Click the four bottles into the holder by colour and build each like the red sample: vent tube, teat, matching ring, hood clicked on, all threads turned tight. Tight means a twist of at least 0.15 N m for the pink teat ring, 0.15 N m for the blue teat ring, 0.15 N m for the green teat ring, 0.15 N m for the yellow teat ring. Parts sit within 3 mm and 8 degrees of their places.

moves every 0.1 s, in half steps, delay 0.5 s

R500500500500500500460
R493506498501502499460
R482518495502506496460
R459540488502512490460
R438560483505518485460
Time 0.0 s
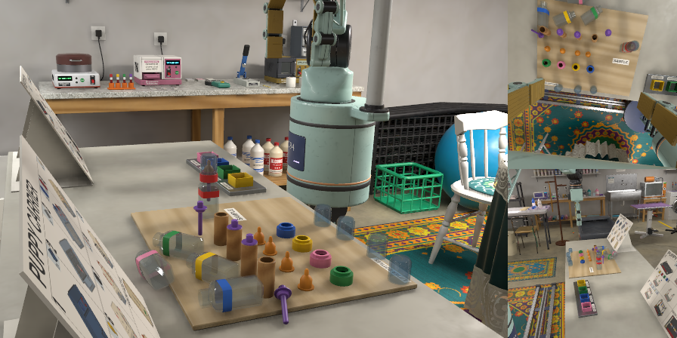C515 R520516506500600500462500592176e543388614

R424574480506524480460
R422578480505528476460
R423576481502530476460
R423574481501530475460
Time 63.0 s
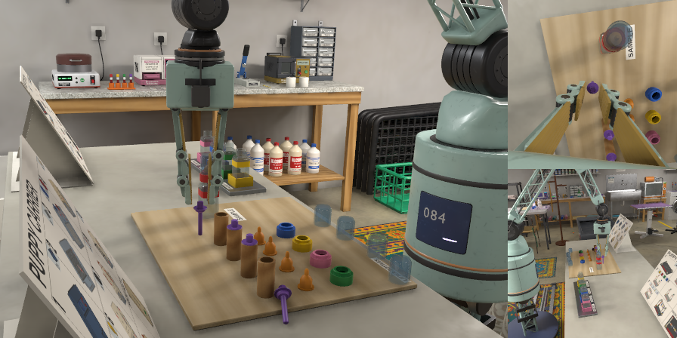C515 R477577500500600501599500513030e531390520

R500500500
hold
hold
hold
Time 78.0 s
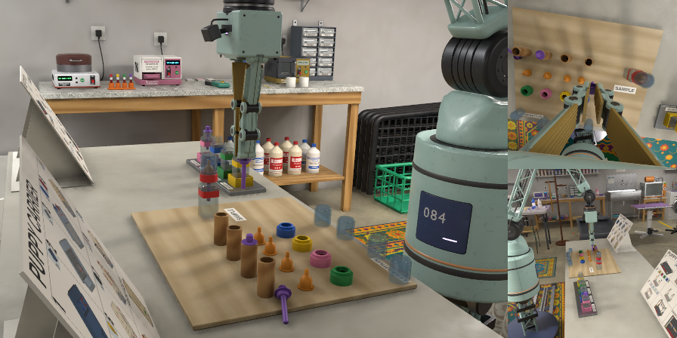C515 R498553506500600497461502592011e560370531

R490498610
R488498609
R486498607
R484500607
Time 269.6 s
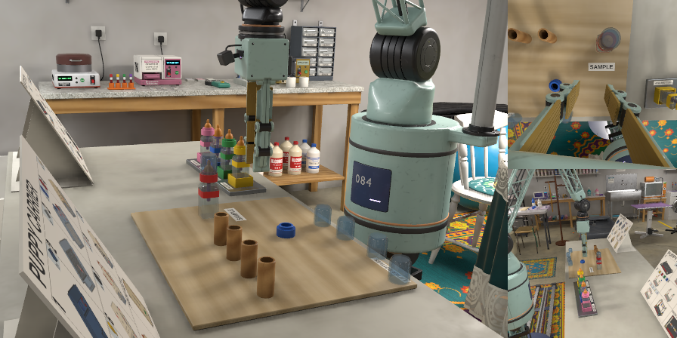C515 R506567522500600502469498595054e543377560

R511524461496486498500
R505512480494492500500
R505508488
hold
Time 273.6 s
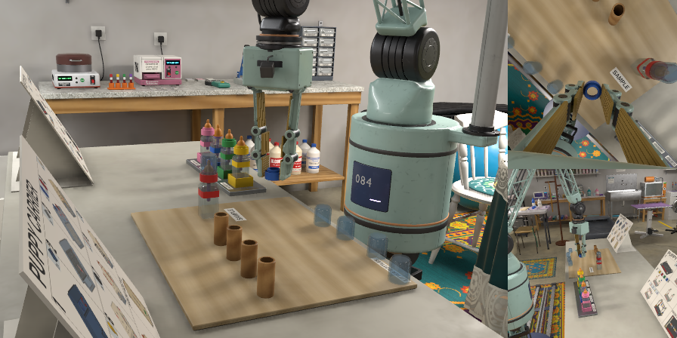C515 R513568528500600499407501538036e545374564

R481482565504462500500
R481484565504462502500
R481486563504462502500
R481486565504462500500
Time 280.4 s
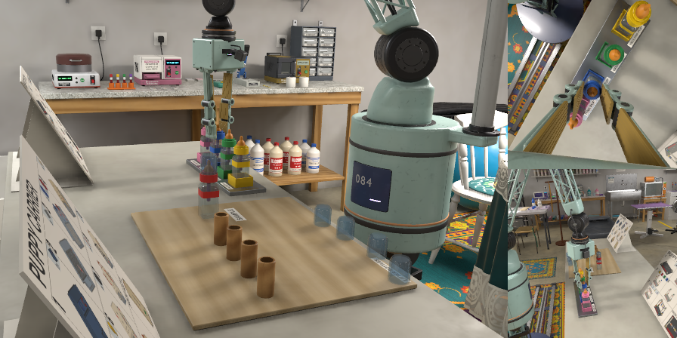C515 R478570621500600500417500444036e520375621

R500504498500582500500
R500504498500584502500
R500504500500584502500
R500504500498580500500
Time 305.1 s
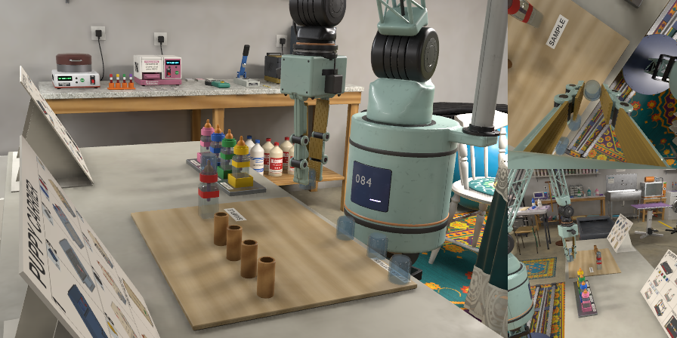C515 R529570535500600498566501575034e551372565

R439472594506468504500
R439476594506468504500
R441480594508466505500
R439482594508466503500
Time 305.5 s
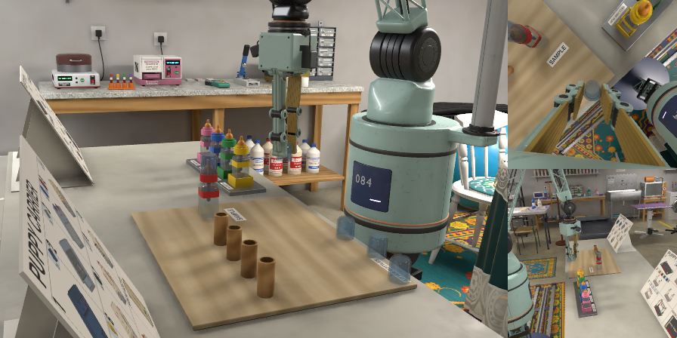C515 R515561555501600497544502590034e550367583

R437484594508468503500
R437484596506468502500
R437488594506468502500
R437490596508468503500
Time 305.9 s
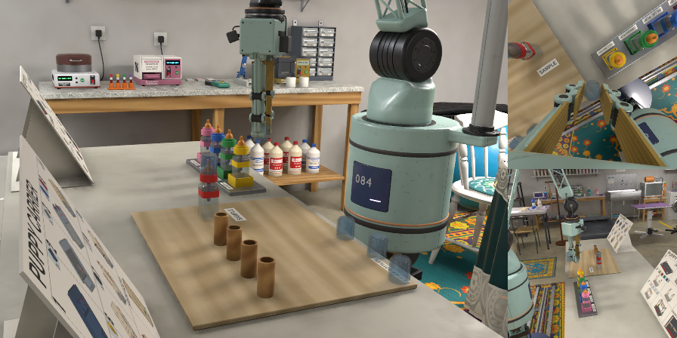C515 R504556572500600497524503597034e548364598

R437494594508470505500
R437496596506470502500
R437498596506472502500
R435502595506474502500
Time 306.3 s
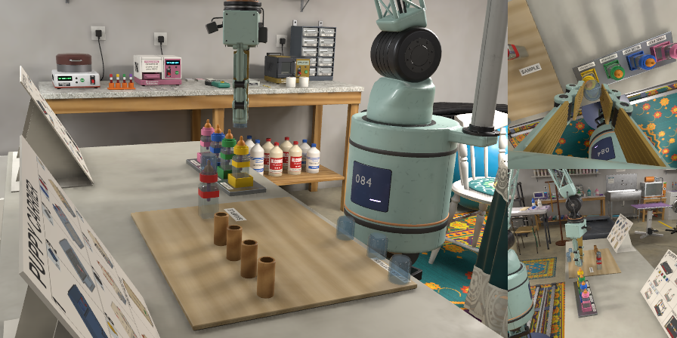C515 R491552592500600497500503600034e545364609

R439508592506476502500
R444514584506478502500
R457514565506484502500
R471512544506490504500
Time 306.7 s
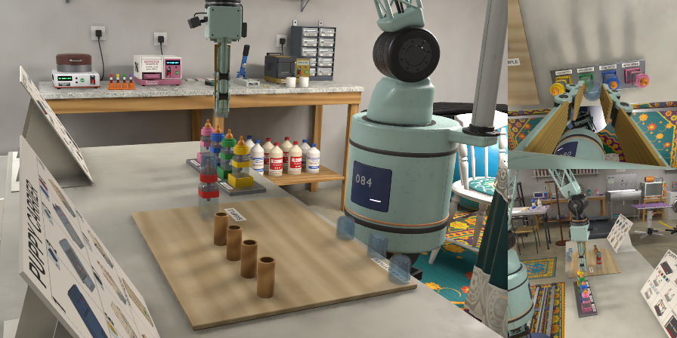C515 R477550612500600497477503597034e539366619

R482510523506494504500
R491506509
R498504502
hold
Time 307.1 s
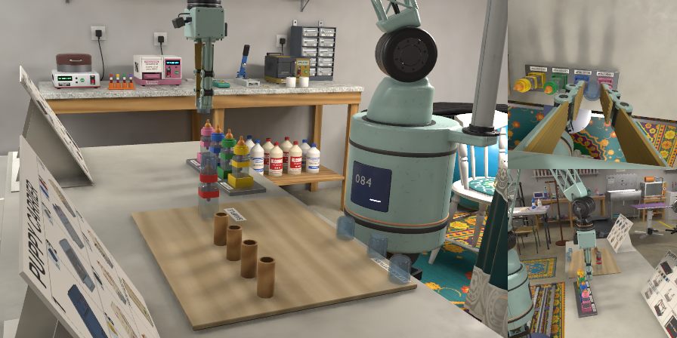C515 R464552632501600497460503591034e530370628

hold
hold
hold
hold
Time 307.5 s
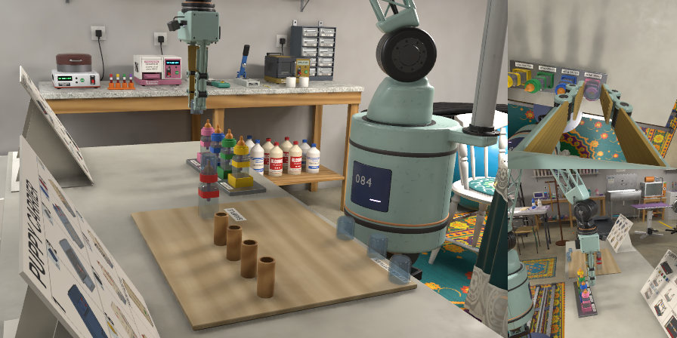C515 R462553635499600500457500590034e529371628

hold
R512502507
R523506512500500498500
R531510514
R531514514
R523516512
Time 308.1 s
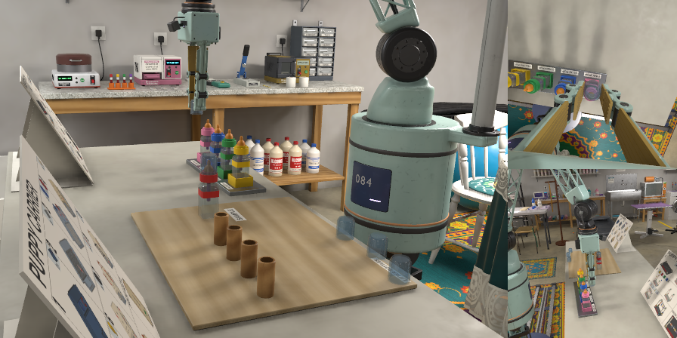C515 R462553635499600500457500590034e529371628

R514518507
R508524503
R502526502500500498500
R498524500
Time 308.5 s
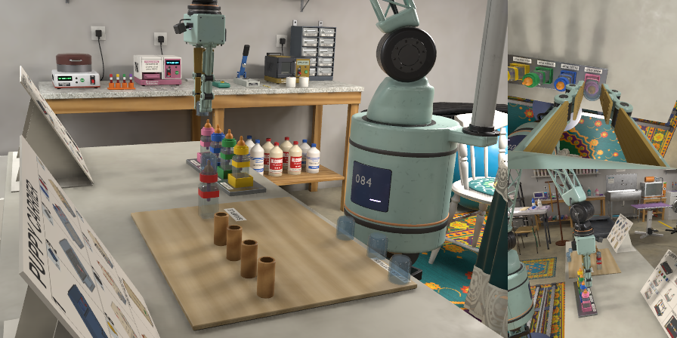C515 R469556638499600500457500590034e530370630

R500520500
R502514500
R500510500
R500508500
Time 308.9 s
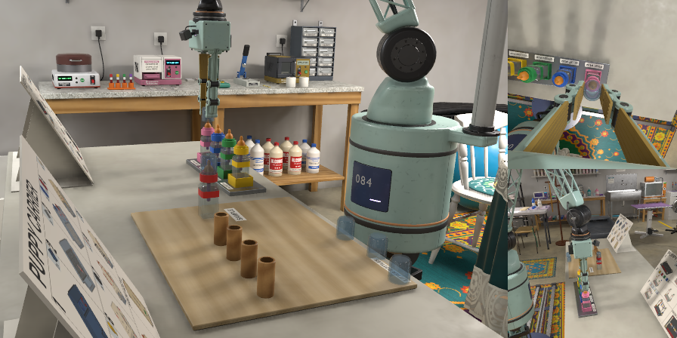C515 R470560639500600500457500590034e526372631

R500508500
R500510500
R500512500
R500514500
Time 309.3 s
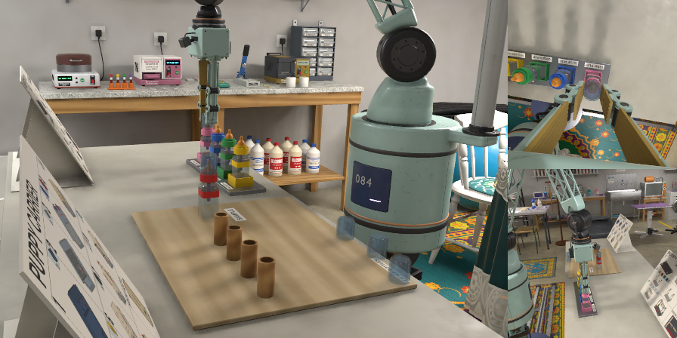C515 R470564639500600500457500590034e523374632

R500516500
hold
R500518500
hold
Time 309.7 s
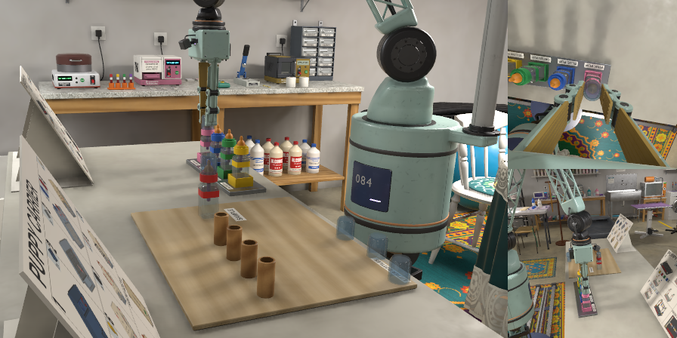C515 R470565639500600500457500590034e522375632

hold
R500510500
R500502500500500500514
hold
R500500500
hold
R500496500
R500484500
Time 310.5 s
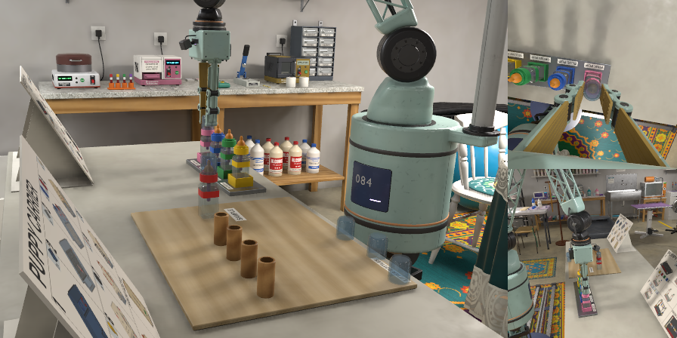C515 R470565639500600500457500590035e522374632

R500468498500500500504
R509452485
R516448467
R531458438
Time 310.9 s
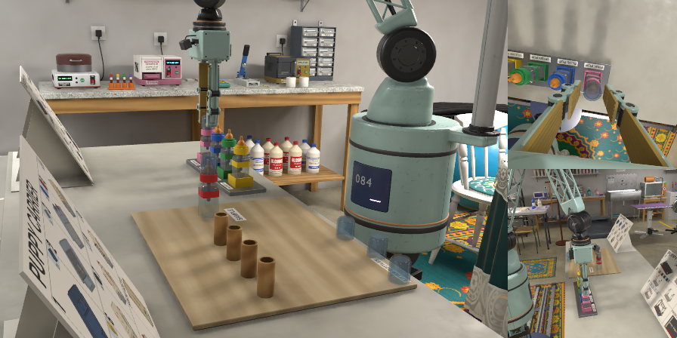C515 R470565639500600500457500590048e522374632

R542472415
R547486403
R551490404498500498500
R549496403496502498500
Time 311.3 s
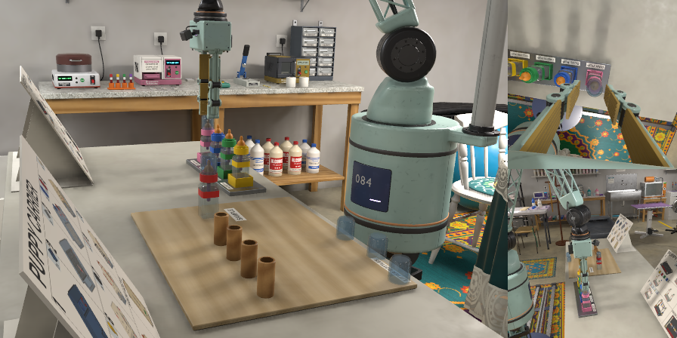C515 R472556636499600500457500590052e531369629

R549500403
R549504401
R552506400
R551506402
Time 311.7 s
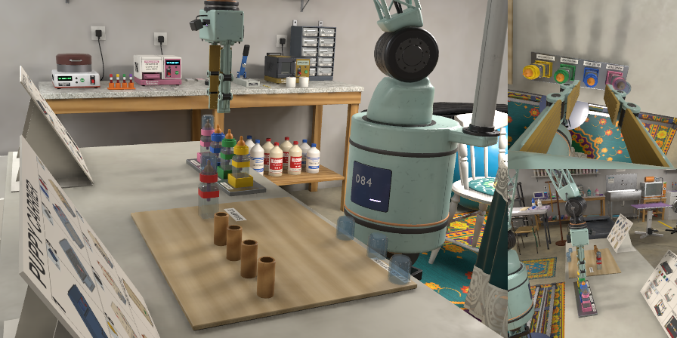C515 R481551616499600502458498591052e542365618

R551506402494502498500
R549508401
R549512401
R549514403494500496500
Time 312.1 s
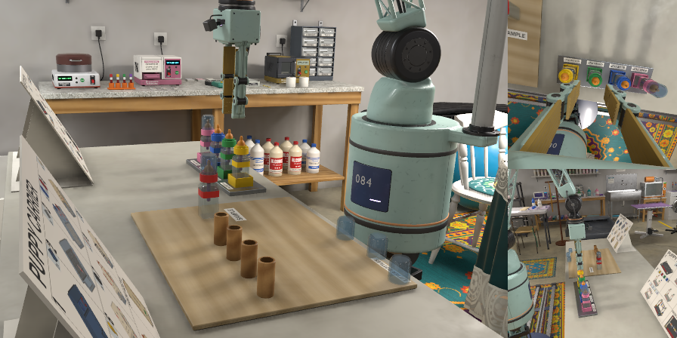C515 R492552596499600502458497591052e547363607

R551514404
R551514404
R551516402494502496500
R549518401
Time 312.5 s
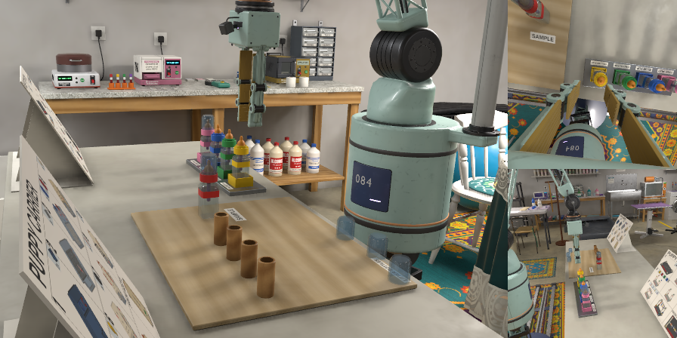C515 R502553575498600502459497591052e552363596

R549520401
R549520403
R549522401
R551524404494502498500
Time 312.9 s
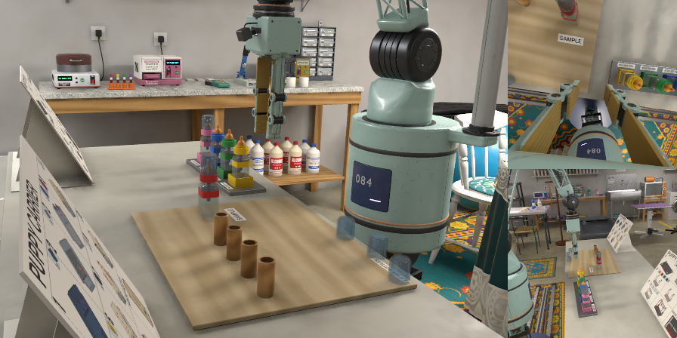C515 R513556554499600503460497592052e554365584

R549526403
R549530405
R547532407494500496500
R547536411
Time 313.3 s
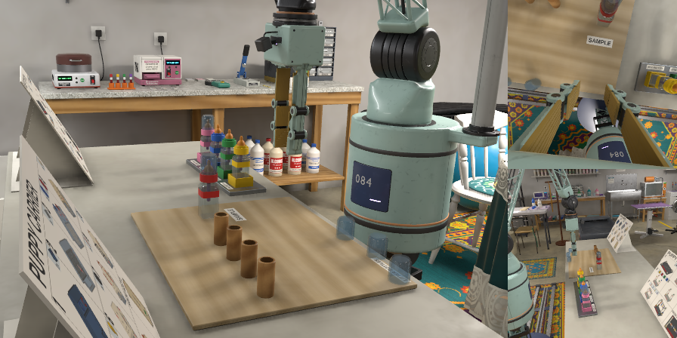C515 R523560534499600503460497592052e557368569

R542538417
R533532438
R519522461
R511514481
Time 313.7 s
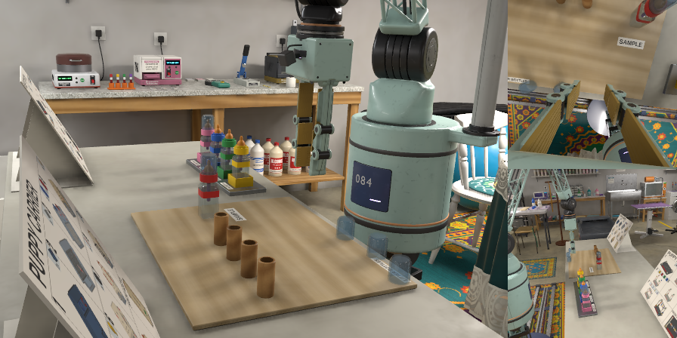C515 R534566514499600502461497592052e560374554

R505508488
hold
hold
hold
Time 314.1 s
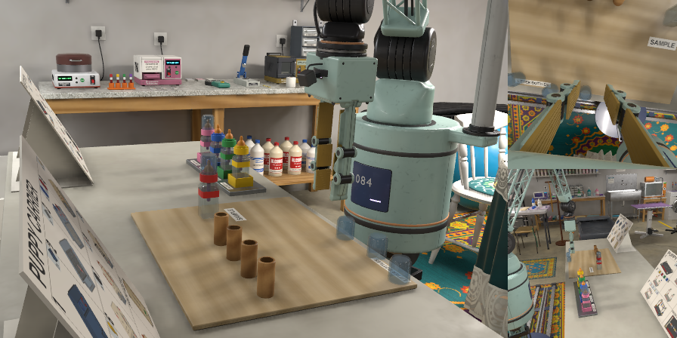C515 R541572501499600502461498592052e562380542

R510508505
R521518508
R533532513
R537544515
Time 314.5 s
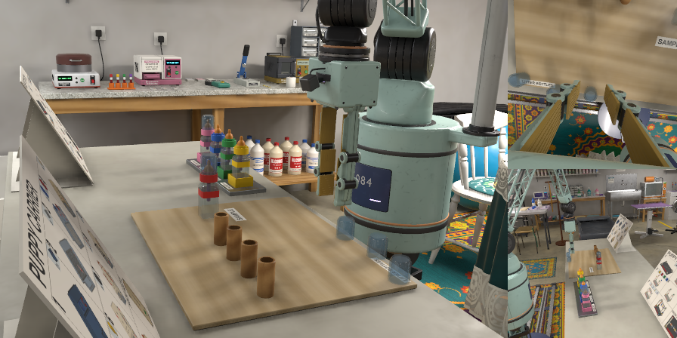C515 R541573499500600500461500592052e562380541

R527554510
R512554503
R500544500
R500530500
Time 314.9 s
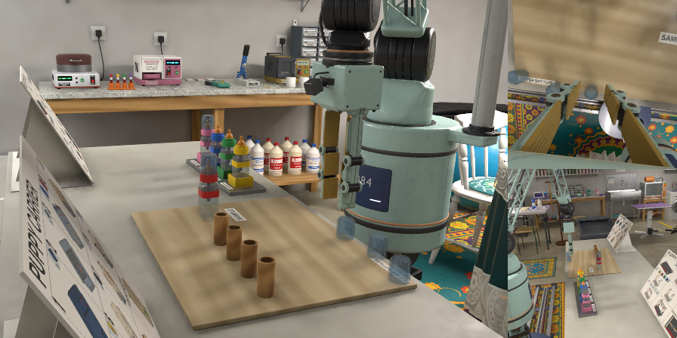C515 R546578501500600500461500592052e563382538

R500516500
R500510500
hold
hold
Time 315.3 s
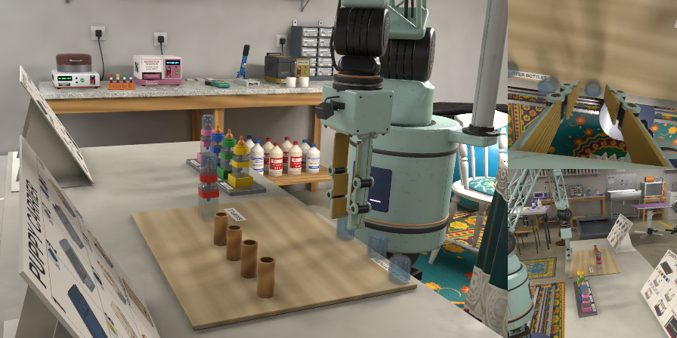C515 R549588502500600500461500592052e560389528

hold
R500500500500502500460
R500500500500502500460
R500500500500500500460
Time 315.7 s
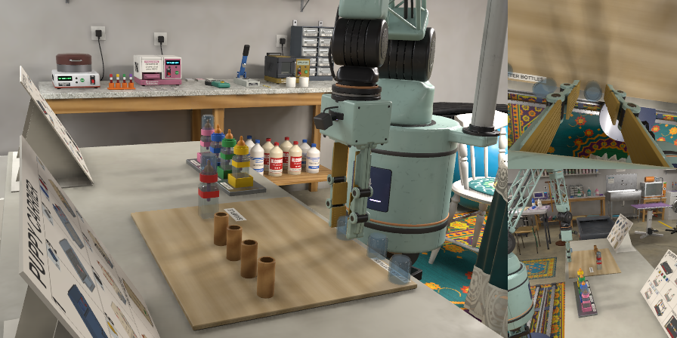C515 R549590502500600500461500592052e559391526

R500500500500498500460
R500500500500500500465
hold
hold
hold
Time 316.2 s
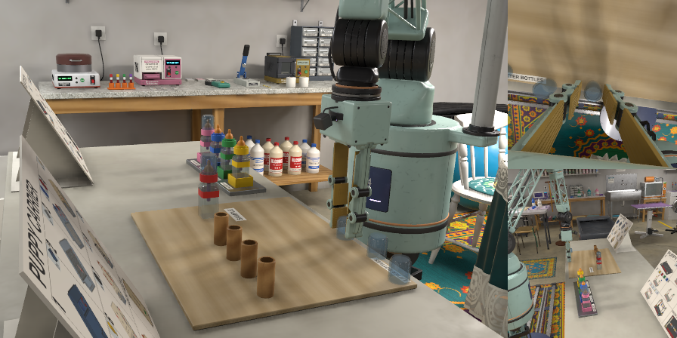C515 R549590502500600500462500592035e559391526

R498484504
R493468512
R477452534
R462446557
R450444574
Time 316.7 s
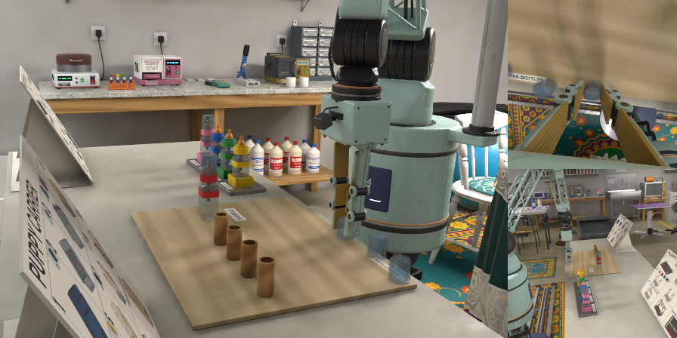C515 R549590502500600500462500592034e559391526

R446450580502498500500
R442458582
R442460584
R441462586
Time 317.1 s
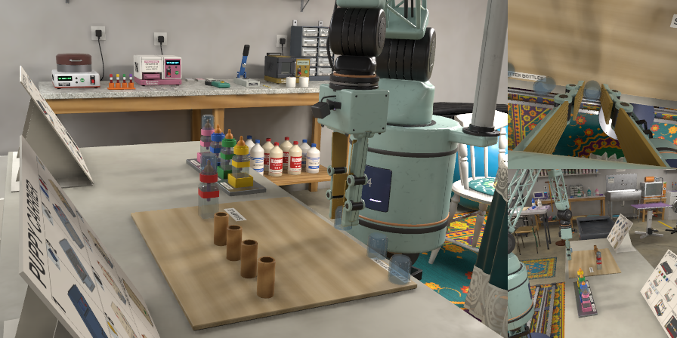C515 R545583507500600500462500592034e558383538

R441466588
R441470588
R441470588506498502500
R441470588
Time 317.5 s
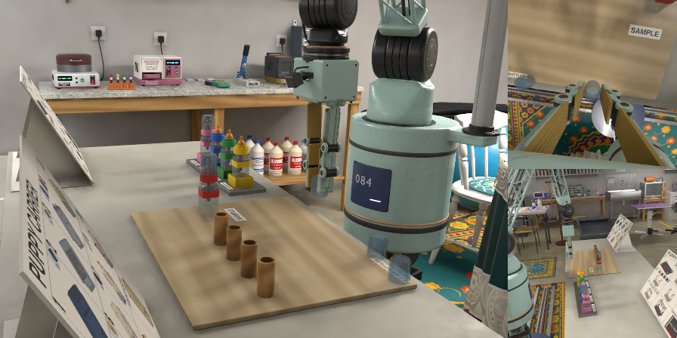C515 R534572524501600498461502592034e553374557

R439472590
R439476590
R437476590
R439478590506498502500
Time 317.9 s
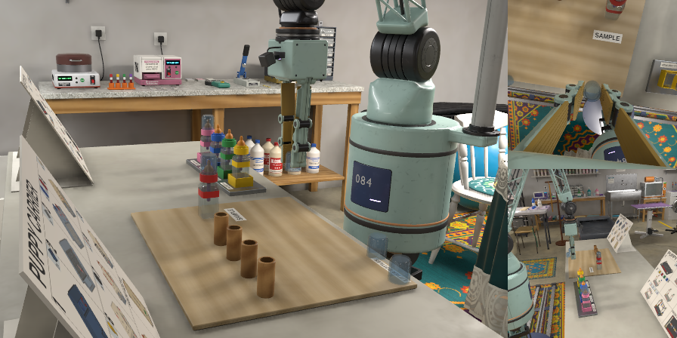C515 R521565542502600498461503592034e549369575

R439480590
R437482592
R437482592
R437484592
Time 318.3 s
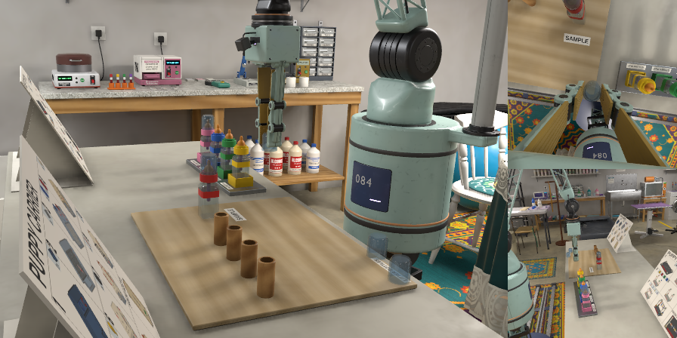C515 R508559561502600497460503592034e547366590

R437488590
R437492592506498502500
R437496592
R439500588
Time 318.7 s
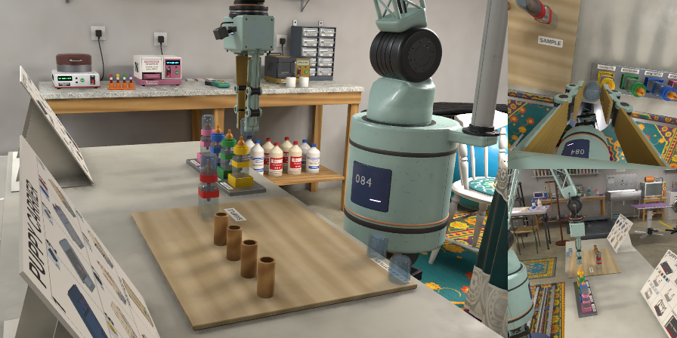C515 R495554580502600497459503591034e545365602

R444506582
R457510563
R471510540
R484508521
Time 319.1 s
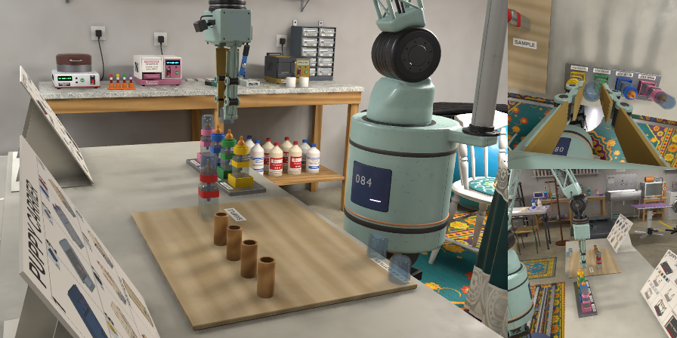C515 R480551602502600497458503591034e539366613

R491506509
hold
hold
R500500500
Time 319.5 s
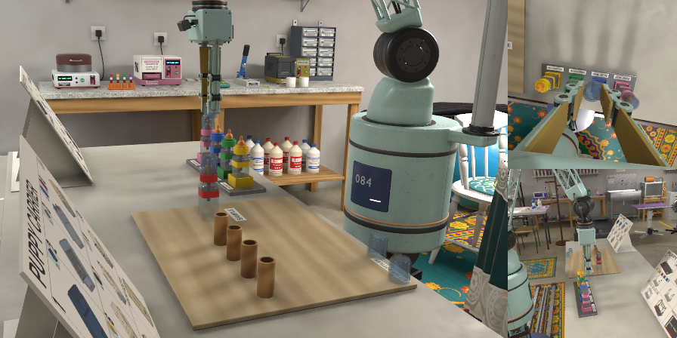C515 R472552615502600498458503591034e533368619

hold
hold
hold
hold
